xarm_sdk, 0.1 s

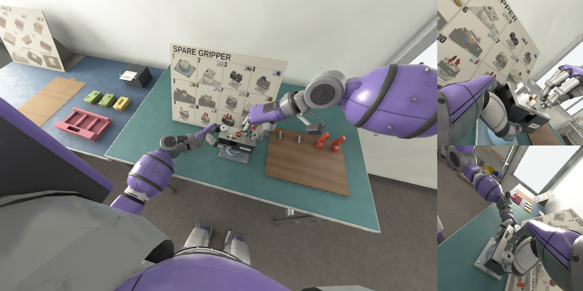R 376 -32 991, 0 -1 -100, 3 100 -1, 18, tips 15 30 124, 24 64 125, 6 63 125, -10 43 56. L 380 46 920, -3 -98 -19, -100 4 -1, 50, tips 16 -14 124, 21 -78 125, 4 -79 125, -12 -78 121. Base. Head 15 61. Camera 85 17 1402, 47 13 -87, 26 -97 0
right.set_servo_cartesian([376.5, -31.5, 991.3, -179.7, 0.2, 178.6])
right.set_gripper_position(158)
right.move_thumb(14.6, 30.3, 123.9)
right.move_index(23.9, 63.7, 124.9)
right.move_middle(5.6, 62.7, 124.8)
right.move_ring(-9.9, 42.6, 55.7)
left.set_servo_cartesian([379.6, 46.2, 919.9, -178.3, -78.9, -93.8])
left.set_gripper_position(441)
left.move_thumb(15.7, -13.9, 124.2)
left.move_index(21.3, -78.5, 125.3)
left.move_middle(4.4, -79.0, 125.1)
left.move_ring(-11.7, -78.5, 121.5)
base.move(0.0, 0.0, 0.0)
head.move(15.0, 61.0)

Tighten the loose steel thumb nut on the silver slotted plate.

right.set_servo_cartesian([375.3, -30.5, 990.1, -179.9, 0.1, 159.3])
right.set_gripper_position(26)
right.move_thumb(15.6, 38.7, 121.6)
right.move_index(23.3, 59.9, 123.9)
right.move_middle(5.5, 57.6, 122.9)
right.move_ring(-9.9, 42.4, 56.0)
left.set_servo_cartesian([379.4, 46.3, 918.2, -179.6, -78.7, -92.4])
left.set_gripper_position(308)
left.move_thumb(16.6, -50.9, 114.2)
left.move_index(21.1, -57.5, 121.5)
left.move_middle(4.6, -68.0, 123.0)
left.move_ring(-12.1, -72.7, 120.6)
base.move(0.0, -0.1, 0.0)
